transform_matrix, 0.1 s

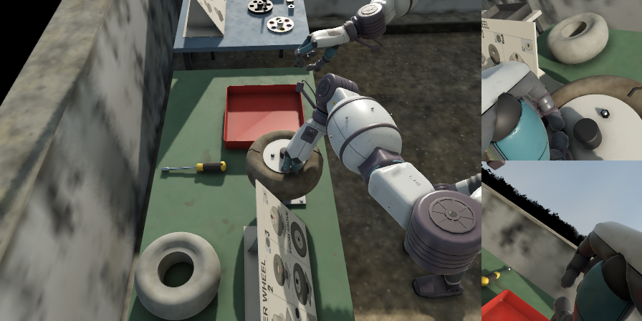R 697 -290 262, 55 14 -83, 80 20 56, 5, tips 24 40 133, 26 77 135, 9 54 93. L 744 40 171, 12 -9 -99, -49 -87 2, 0, tips 24 -46 133, 27 -70 134, 9 -56 79. Base. Camera 840 686 1043, 5 -60 -80, -100 -3 -4
right matrix: -0.247 0.800 0.547 0.697 0.969 0.203 0.141 -0.290 0.002 0.564 -0.825 0.262; gripper: 0.005; thumb: 0.024 0.040 0.133; index: 0.026 0.077 0.135; middle: 0.009 0.054 0.093
left matrix: 0.862 -0.493 0.121 0.744 -0.485 -0.870 -0.089 0.040 0.149 0.018 -0.989 0.171; gripper: 0.000; thumb: 0.024 -0.046 0.133; index: 0.027 -0.070 0.134; middle: 0.009 -0.056 0.079
base: 0.000 0.000 0.000

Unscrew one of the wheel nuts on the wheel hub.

right matrix: -0.248 0.800 0.547 0.698 0.969 0.204 0.142 -0.290 0.003 0.565 -0.825 0.262
left matrix: 0.988 -0.070 0.136 0.743 -0.069 -0.998 -0.013 0.038 0.136 0.004 -0.991 0.170; thumb: 0.027 -0.064 0.122; index: 0.031 -0.055 0.125
